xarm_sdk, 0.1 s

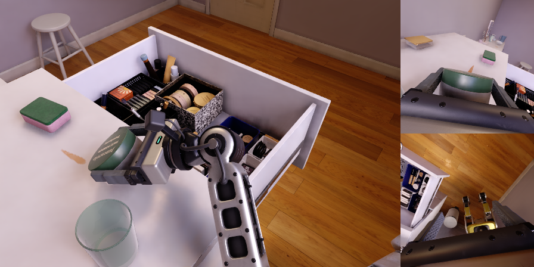R 401 40 495, 0 0 -100, 0 -100 0, 110. L 278 728 323, 31 90 -31, 95 -32 0, 99. Camera -88 603 729, 70 -7 -71, -10 -100 0
right.set_servo_cartesian([401.3, 39.6, 494.5, -179.9, -0.1, 0.0])
right.set_gripper_position(850)
left.set_servo_cartesian([278.3, 728.4, 323.2, 179.8, -72.2, 71.4])
left.set_gripper_position(762)

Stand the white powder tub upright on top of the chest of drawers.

right.set_servo_cartesian([401.4, 39.3, 494.6, -179.8, -0.1, 0.0])
left.set_servo_cartesian([269.9, 732.8, 315.4, 179.8, -72.4, 71.7])
left.set_gripper_position(595)
